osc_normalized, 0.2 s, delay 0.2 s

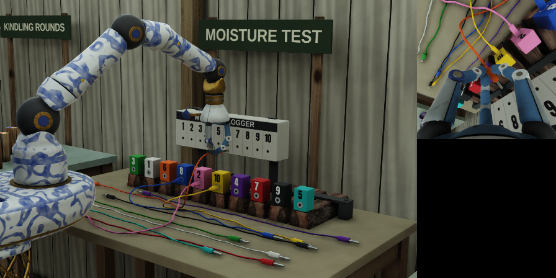R 599 -157 980, 2 -1 -100, 98 20 1, 7, tips 0 -9 146, 14 10 147, -8 1 143. Base. Camera -884 -1360 1364, 76 63 -18, 64 -77 1

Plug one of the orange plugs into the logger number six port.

[0.099, 0.051, -0.010, -0.003, 0.002, 0.144, 1.00, 0.000, 0.000, 0.000, 0.000, 0.000, 0.000, 0.000, 0.000, 0.000, 0.000, 0.000, 0.000]
